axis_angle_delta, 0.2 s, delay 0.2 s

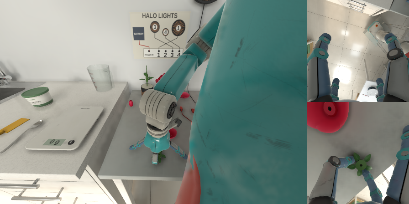R 210 -252 865, -1 0 -100, -34 94 1, 21, tips 0 -17 123, 96 0 109, 0 17 123, -94 0 111. L 412 214 1366, 0 0 -100, 0 -100 0, 126, tips 0 73 123, 73 0 123, 0 -73 123, -73 0 123. Base. Head -59 34. Camera 121 -76 1224, 42 -71 -57, -86 -51 0

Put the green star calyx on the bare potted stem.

right position: -0.1 0.0 0.5; gripper: 0.3; thumb: 0.0 0.2 -0.1; index: -0.2 0.0 0.2; middle: 0.0 -0.5 -0.2; ring: -0.1 0.0 -0.1
left position: 0.0 0.0 0.0
base: 0.0 0.0 0.0
